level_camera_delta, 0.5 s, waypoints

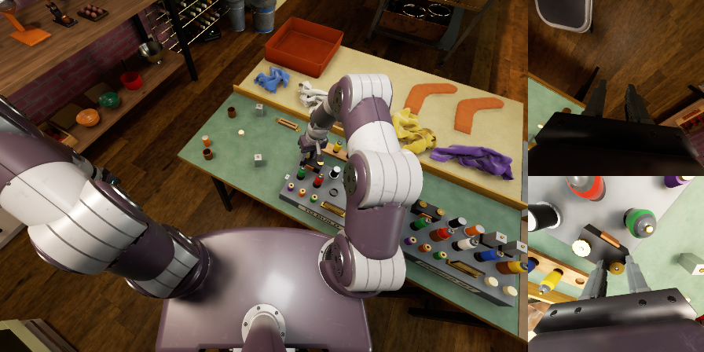R 176 752 490, -3 100 4, -97 -2 -26, 34. L -451 636 258, 0 100 0, -100 0 -1, 34. Base. Head 0 62. Camera 863, 0 88 47, 100 0 0

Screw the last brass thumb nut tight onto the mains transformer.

R500498500503374495500 L500500500500500500500 B500500500 E500500
